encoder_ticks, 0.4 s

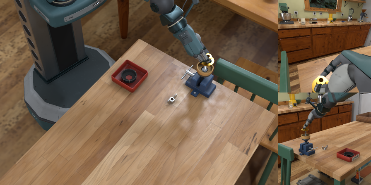R joints -8 25 90 14 53, 739 130 175, 32 53 -79, 85 -52 0, 9, tips 15 30 124, 16 63 125, 6 45 63. Torso joints 490. Camera 1205 -592 1165, -42 38 -83, 65 76 2
1959,2331,3072,2207,2646,9,15,30,124,16,63,125,6,45,63,490

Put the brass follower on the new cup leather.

1959,2340,3092,2179,2646,0,16,39,121,17,54,122,6,45,63,490
